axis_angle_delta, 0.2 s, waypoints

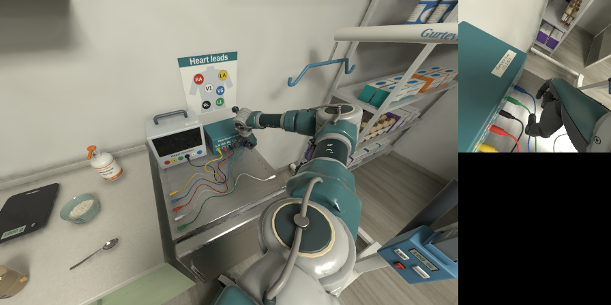R 414 -594 921, 35 20 -92, -43 -84 -34, 21, tips 16 22 108, 17 72 108, 7 43 69, -10 41 60, -22 41 54. Base. Head -53 44. Camera 100 -72 1472, 43 -57 -70, -80 -60 0

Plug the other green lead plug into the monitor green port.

position: -0.9 5.3 0.1; rotation: -0.16 0.07 0.98 1.9; gripper: 2.4; thumb: 0.1 -0.1 -0.1; index: 0.0 0.3 0.0; middle: 0.0 0.0 0.4; ring: 0.0 -0.1 0.5; little: 0.1 -0.2 0.4
